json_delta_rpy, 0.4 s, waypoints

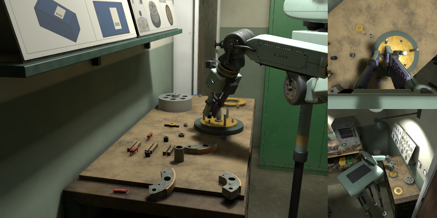R 539 -51 940, 12 -45 -88, -97 -26 0, 13. Camera 995 932 1244, -28 -92 -27, -95 30 -1

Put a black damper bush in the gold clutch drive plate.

{"arm": {"position": {"x": 0.3, "y": 1.2, "z": -7.7}, "rotation": {"roll": 0.0, "pitch": -0.1, "yaw": 0.0}, "grip": 0.06}}
